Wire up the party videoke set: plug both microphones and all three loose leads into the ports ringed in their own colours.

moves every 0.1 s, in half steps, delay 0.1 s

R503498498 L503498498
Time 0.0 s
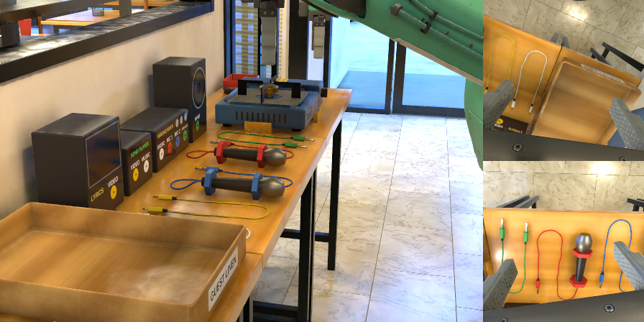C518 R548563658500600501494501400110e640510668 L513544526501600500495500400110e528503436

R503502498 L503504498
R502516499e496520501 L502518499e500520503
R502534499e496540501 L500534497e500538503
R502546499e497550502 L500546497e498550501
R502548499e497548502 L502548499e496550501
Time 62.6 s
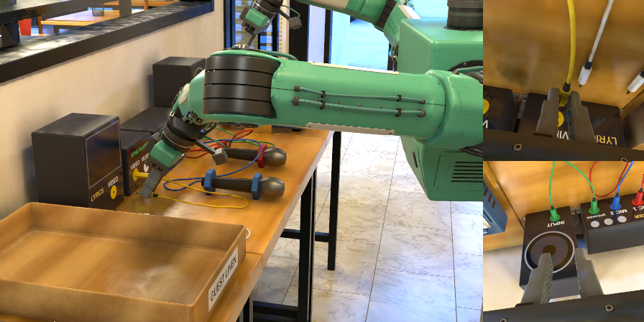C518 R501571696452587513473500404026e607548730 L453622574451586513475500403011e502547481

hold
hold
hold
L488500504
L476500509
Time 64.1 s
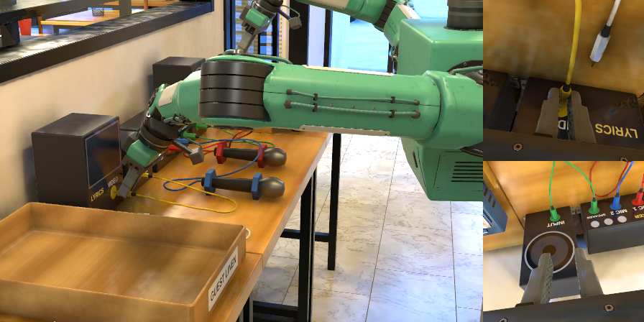C518 R501571697452587513473500404026e607548730 L442622578451586513474500403011e501550487

hold
L490500500
L481500502
L480500503
L478500502
L483500501
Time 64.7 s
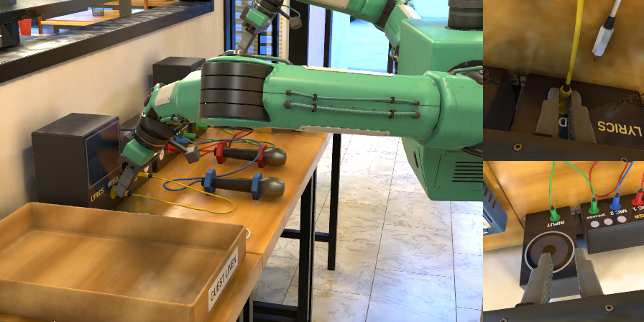C518 R501571696452587513473500404026e607548730 L439622578452587513475500403011e500550489

hold
hold
L496500498
L505500496
L506500495
hold
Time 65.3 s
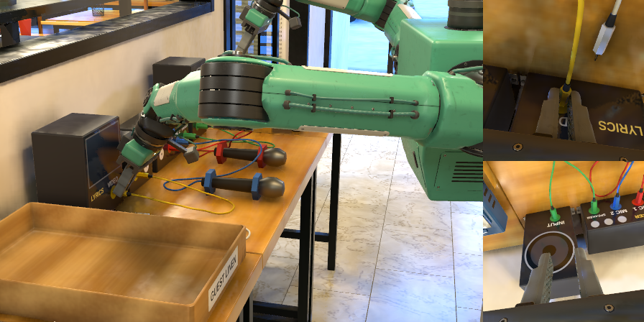C518 R501571697452587513473500404026e607547730 L439622578451586513475500403011e500550489

hold
L505498496500500500515
L503498498
hold
L502498499
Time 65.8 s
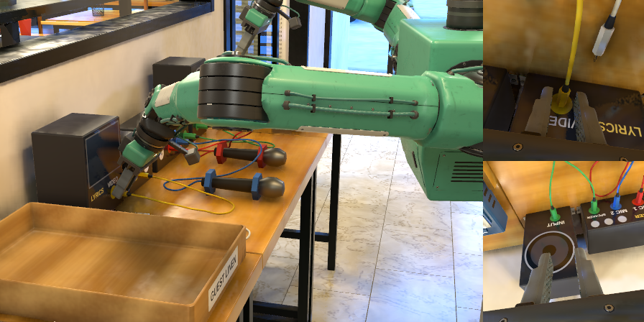C518 R501571697452587513473500404026e607548730 L440623578451586513475500403026e500550488

hold
hold
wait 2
L508484497500500500495
L518470491e505474493
L536460474500498500500e512464473
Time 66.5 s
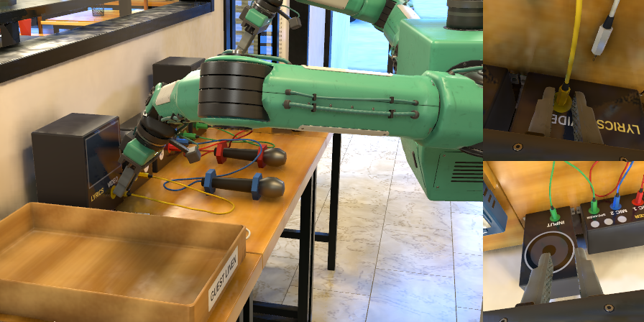C518 R501571697452587513473500404026e607548730 L440621578451586513475500403021e500550488

L552466459500496500500e515472455
L553500451499494498500
L541534455499494498500
L524544473
L510532490
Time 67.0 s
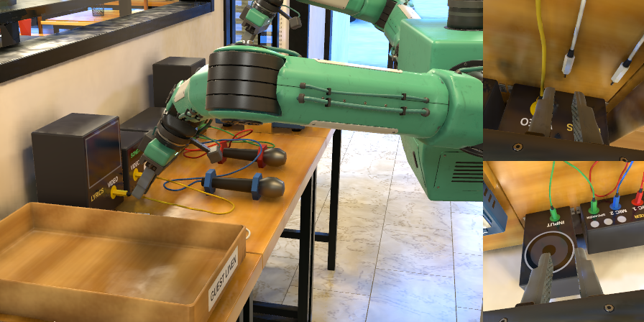C518 R501571696452587513473500404026e607548730 L451621568451586510478500402021e504545478

L503516498
L502504499
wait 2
L502504499
L500512500
L500524500
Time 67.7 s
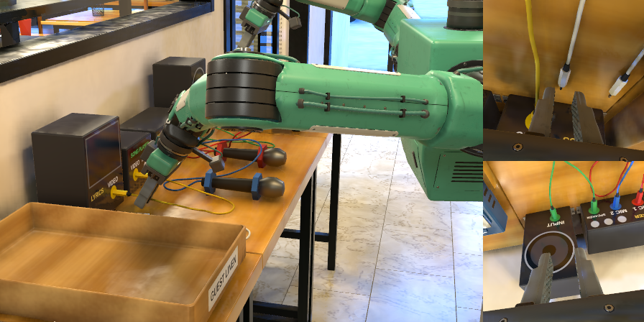C518 R501571697452587513473500404026e607548730 L452624568451587510478500402021e503548478

L500530500
L502526499
L502518499
L502508499
hold
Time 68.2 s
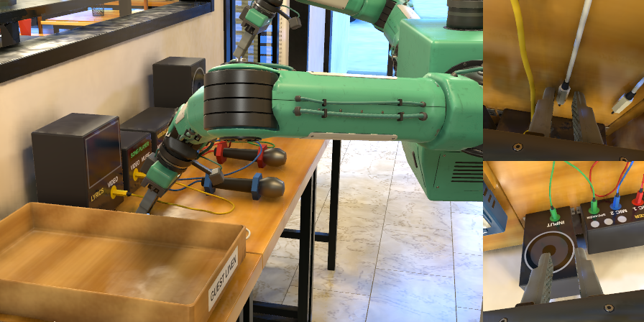C518 R501571697452587513473500404026e607548730 L452631568451587510478499402021e502551479

hold
L502500499502500499480
hold
L500500497500500500500
hold
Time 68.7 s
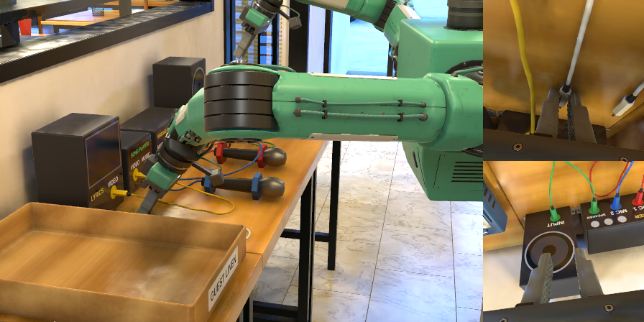C518 R501571697452587513473500404026e607548730 L452631568451587511478500402011e502552478

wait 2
L500490497
L502476499
L502452503
L505434509
L508422519
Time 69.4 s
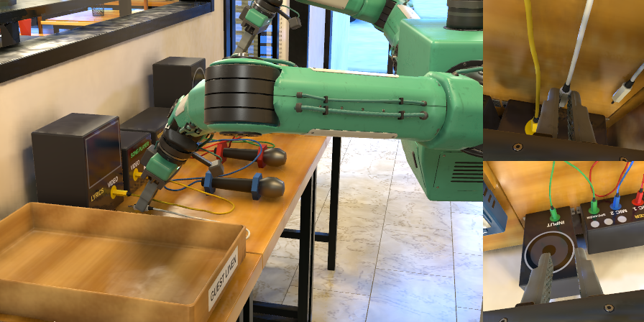C518 R501571697452587513473500404026e607548730 L452625568451587511478500402011e503549478

L513420533
L521430555500502500500
L528442577e493466565
L535464592500502500500e491474581
L536482599500502500500
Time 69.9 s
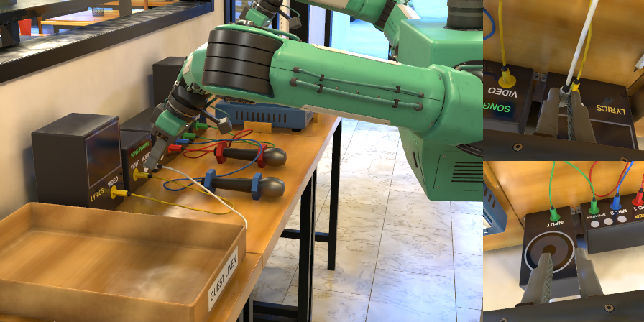C518 R501571697452587513473500404026e607548730 L456607583451587511477500403011e503539486

L537500601500504500500
L537514598
L534536588501502502500
L527554576503502500500
L509562557
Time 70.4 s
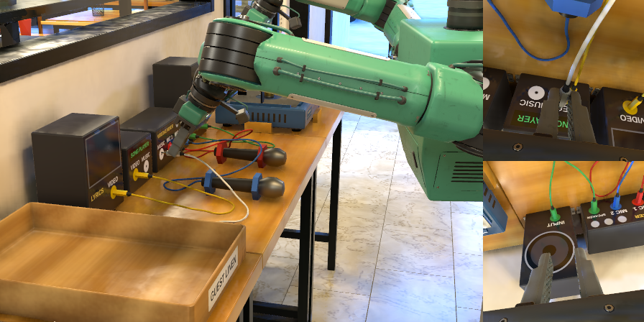C518 R501571697452587513473500404026e607547730 L465612608452587512475499403011e501540511

L493558539
L485538522
L486514508
L493500501
L498498497
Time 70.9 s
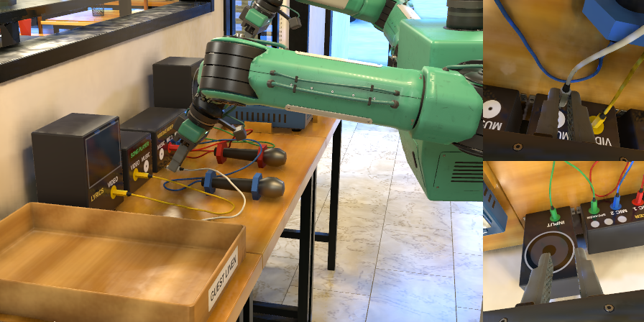C518 R501571697452587513473500404026e607547730 L463622616452587513475500403011e500548521

hold
hold
hold
L488498504500502503500
L476498509
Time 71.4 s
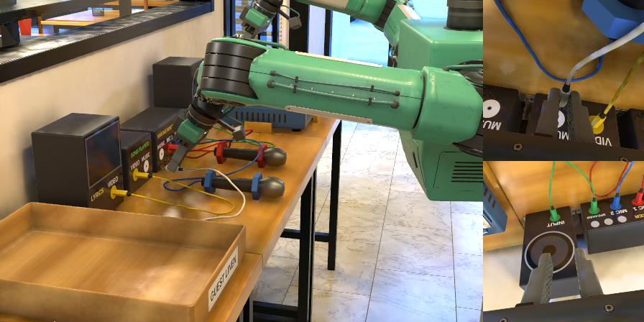C518 R501571697452587513473500404026e607547730 L462622616452587513475500403011e500549521

L472498510
L472498507
L478498505
L482498504
L487496503
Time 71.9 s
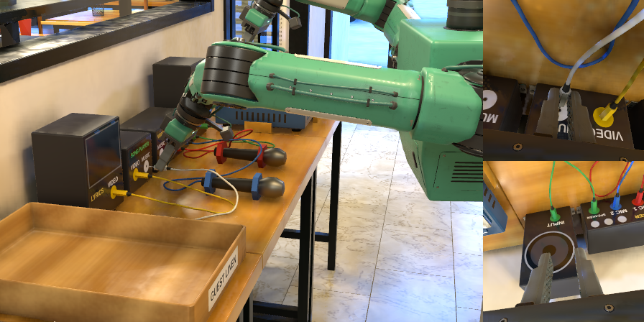C518 R501571697452587513473500404026e607547730 L455623619451586513474500403011e500550524

L491498502
L494498499
L494498499
hold
hold
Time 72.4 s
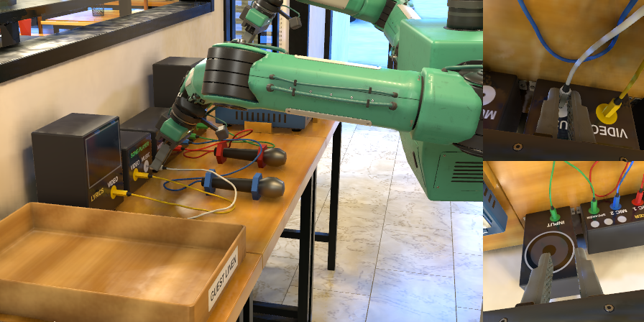C518 R501571697452587513473500404026e607547730 L453622619451586513474500403011e500551525

hold
L488498502
L480498503
L478498505
L477498503
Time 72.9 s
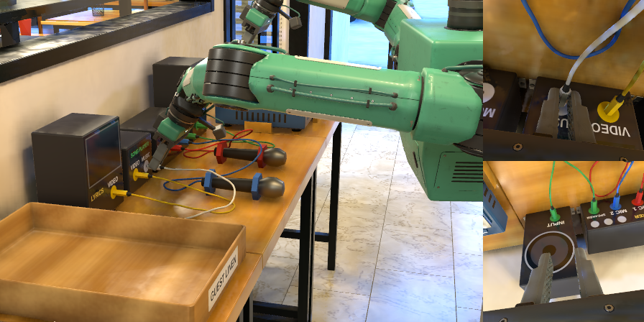C518 R501571696452587513473500404026e607547730 L452622620452587513474500403011e500552526

hold
hold
hold
L496498498
L505498496
L506498495
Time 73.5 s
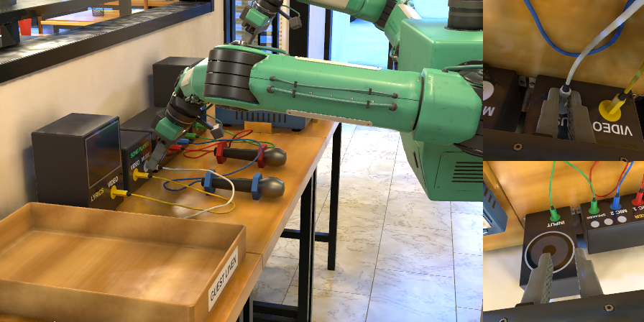C518 R501571697452587513473500404026e607547730 L451622620452587513474500403011e500552526

hold
hold
hold
L505498496500500500515
L503498498
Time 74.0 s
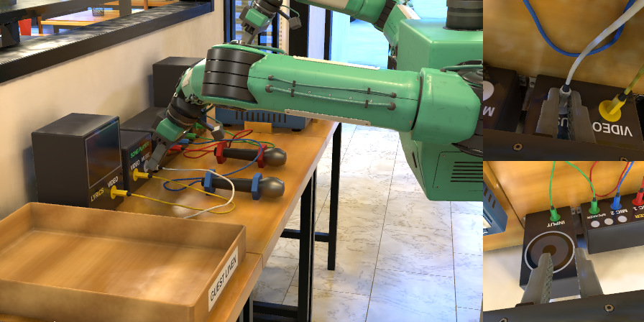C518 R501571697452587513473500404026e607548730 L451623620451586513474500404011e500552525

hold
hold
L502498499
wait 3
L509484495
L515468490500498500500
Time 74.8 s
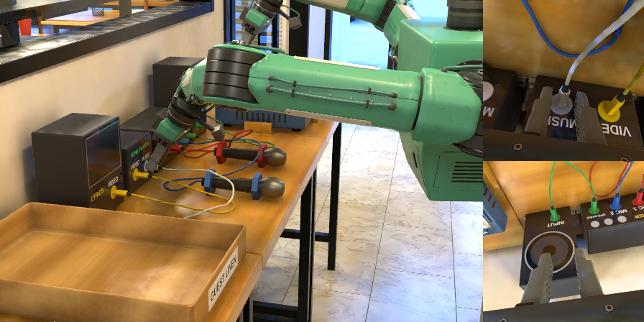C518 R501571697452587513473500404026e607547730 L451623620451586513474500403026e500552525

L518448471500492500500
L513438446500484500500
L502448419500476500500
L493466398500470500500
L487482388499468498500
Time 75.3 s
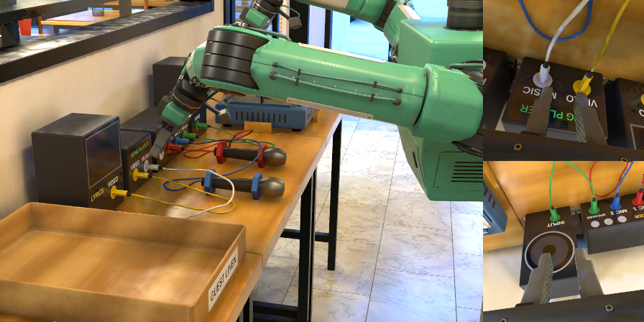C518 R501571697452587513473500404026e607547730 L454611609450586508484500401026e500543517

L488490385499466498500
L489496386500466500500
L489500386500466500500
L489504386500466500500
L489510386500466500500
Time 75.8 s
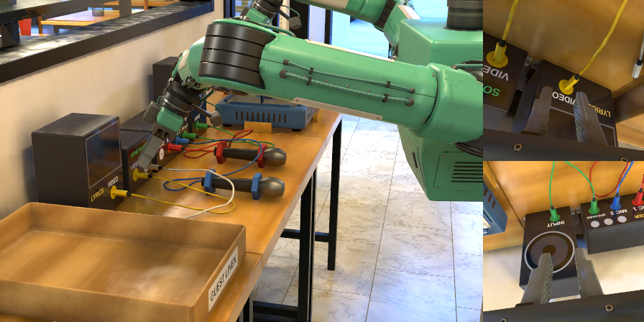C518 R501571697452587513473500404026e607548730 L451609580450586493514500401026e501539497

L490524391500466500500e509502444
L492538399499468498500
L495554423499476498500
L496564447500484500500
L498554471
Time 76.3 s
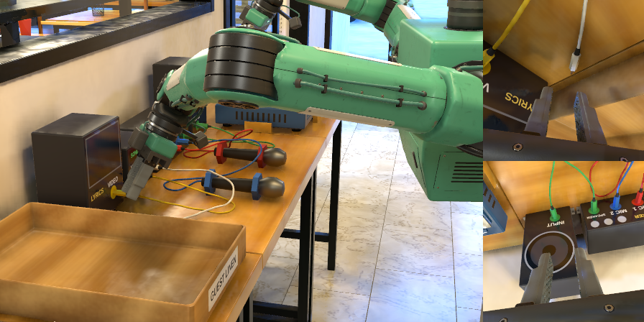C518 R501571697452587513473500404026e607548730 L448617554454586479542500409026e503541482

L500534490500498500500
L502514499
hold
hold
hold
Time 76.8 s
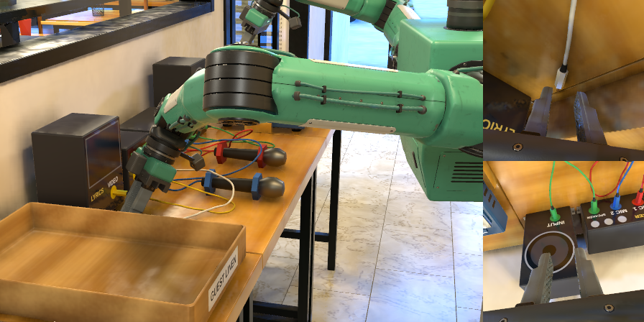C518 R501571697452587513473500404026e607548730 L448625550455586477545500411026e503546481

L500510503500502500500
L499522506500504500500
L501528504
L501522502
L502512499
L502506499
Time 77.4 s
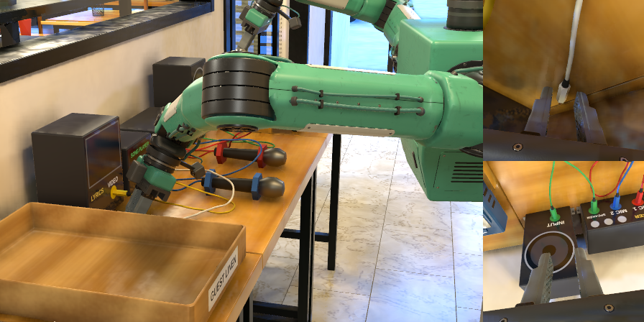C518 R501571697452587513473500404026e607548730 L447631551455586478543500410026e502549483

hold
hold
L502502499500500500475
hold
hold
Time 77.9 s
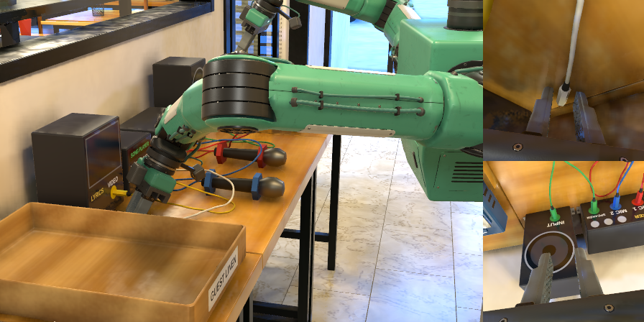C518 R501571697452587513473500404026e607548730 L447631551454586478543500410014e502549483

hold
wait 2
L502490496
L502476499
L504450505502502499500
L507430512500504500500
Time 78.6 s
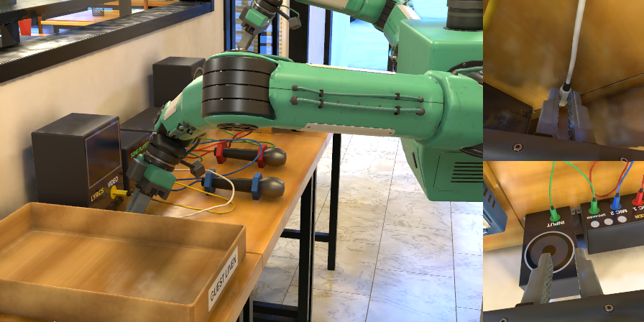C518 R501571697452587513473500404026e607548730 L447628551455586478543500410011e502548482

L510418523500506500500
L510418533500508500500
L514418543500510500500
L517420550500512500500
L523428568500516500500
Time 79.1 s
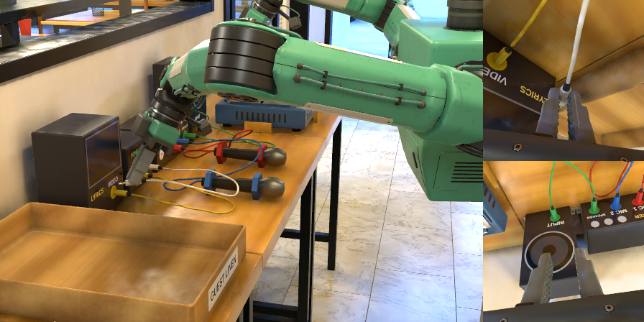C518 R501571697452587513473500404026e607548730 L450607560453587482536500407011e503538484

L529440584500520500500
L531458598500522500500
L534472604501524502500e496486572
L536482609501526502500e497492577
L537490611501526502500e498498578
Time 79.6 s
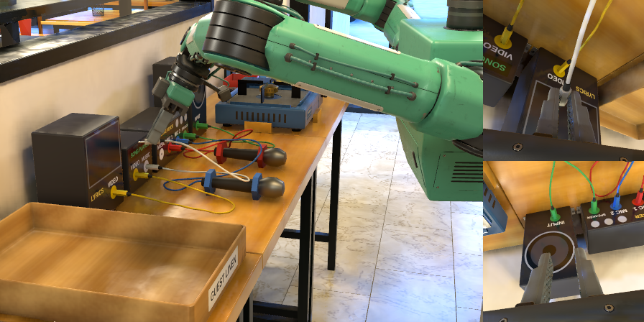C518 R501571697452587513473500404026e607548730 L457595585451586491517500402011e503531499

L537500611500526500500
L536504609500526500500
L536514607502526499500
L536524604503526500500
L534540598501524502500
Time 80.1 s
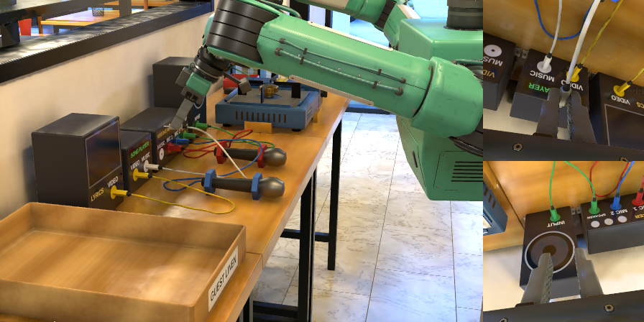C518 R501571697452587513473500404026e607547730 L466597614450587503494500400011e503533520

L530554589501522502500
L523570571501518502500
L516578556501514502500
L505576545502510499500
L494566538502508499500
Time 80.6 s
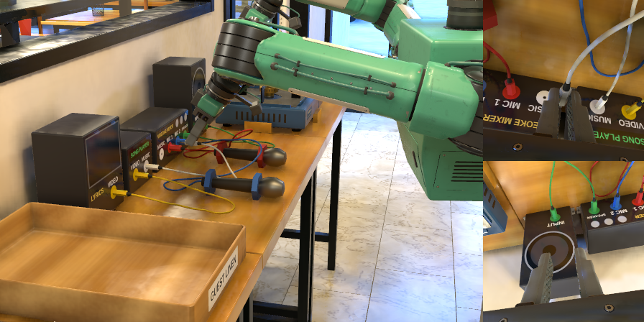C518 R501571697452587513473500404026e607547730 L472615635451586511477500403011e505544537

L486540524
L485516510
hold
hold
hold
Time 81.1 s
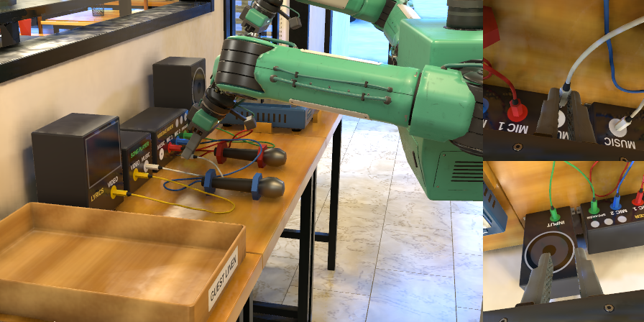C518 R501571697452587513473500404026e607547730 L469622639452587513475500403011e506551543

hold
L487498503
L473498508
L469498509
L472498507500502503500
L477498506
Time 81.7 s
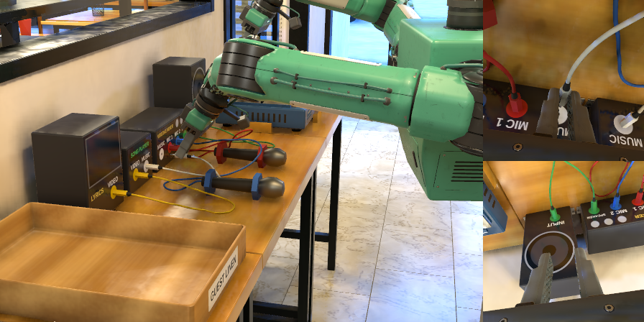C518 R501571697452587513473500404026e607547730 L464622641452587513475500403011e506553545

L481496502
L487496503
L491498502
L494498499
L494496499
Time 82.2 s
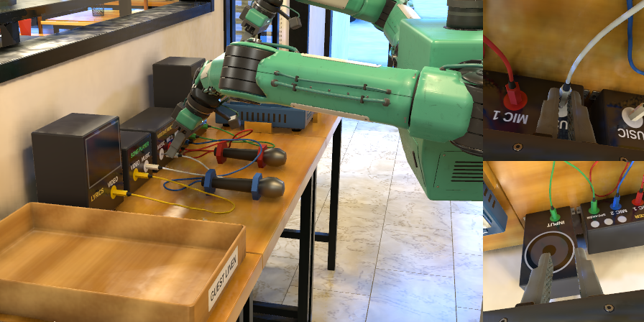C518 R501571697452587513473500404026e607547730 L459622642451586513474500403011e507554547

hold
hold
hold
L484498502
L471498505
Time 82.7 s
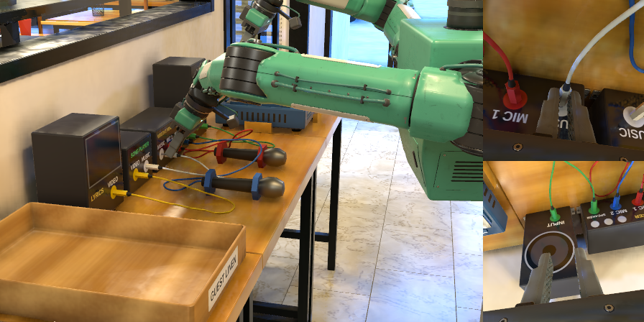C518 R501571697452587513473500404026e607547730 L458622642451586513474500403011e507554547

L475498504
hold
hold
L496498498
L505498496
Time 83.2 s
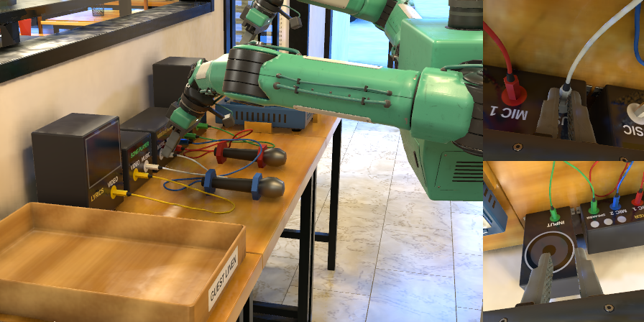C518 R501571696452587513473500404026e607547730 L456622643452587512474500403011e508556549

L506498495
L506496495
hold
hold
L503496498
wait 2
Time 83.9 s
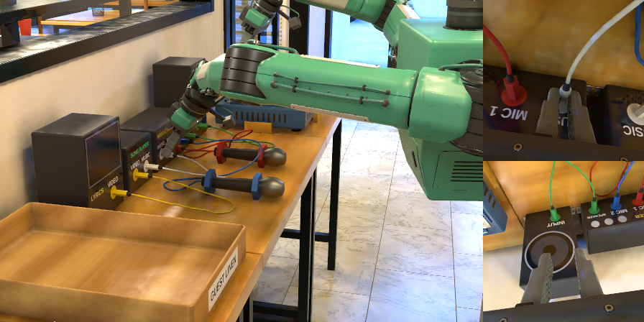C518 R501571697452587513473500404026e607547730 L456622643451586513474500403011e507555548

hold
L503498498
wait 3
L503498498500500500515
hold
hold
L500496497
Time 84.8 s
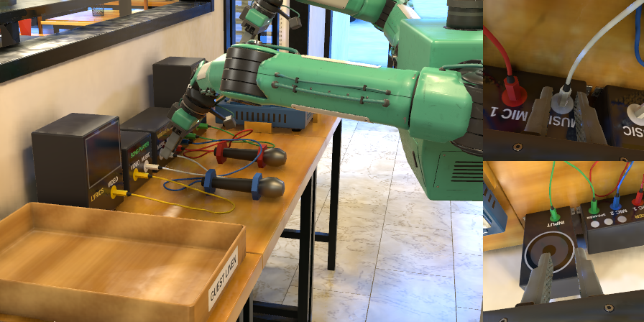C518 R501571697452587513473500404026e607547730 L456623643451586513474500403026e507555548

L500496497500500500510
L505488496
L513476494
L531454491
L547430486
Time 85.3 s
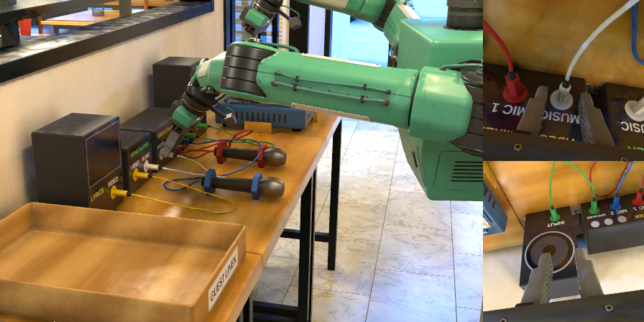C518 R501571697452587513473500404026e607547730 L457620643451586513474500403036e507553547

L559416484
L565412482
L569416481
L566418481
L556432484
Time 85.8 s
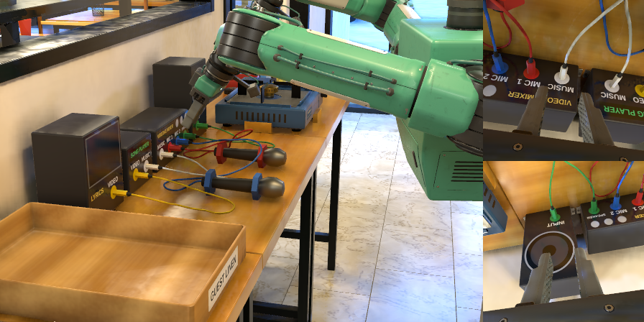C518 R501571697452587513473500404026e607547730 L472600639450586513474500404036e507538540

L540454489
L522476493
hold
L503496498
hold
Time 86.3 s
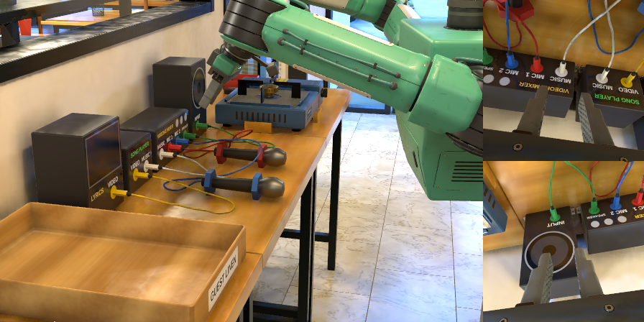C518 R501571697452587513473500404026e607547730 L481590636451586513474500403036e508531537

hold
hold
hold
hold
hold
